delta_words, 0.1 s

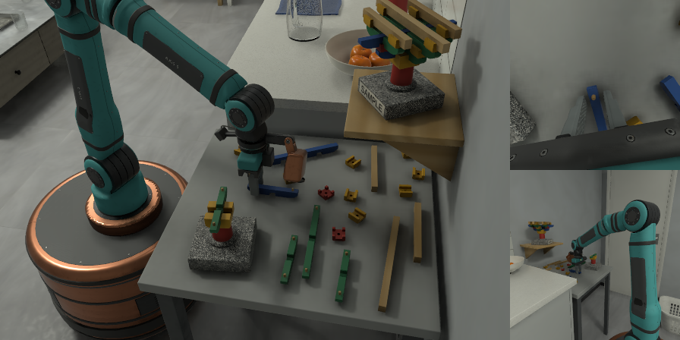R -48 785 887, 0 100 0, 27 0 96, 28. Base. Camera 805, -4 64 77, 100 7 0

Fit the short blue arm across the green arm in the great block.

R left 1 down 5
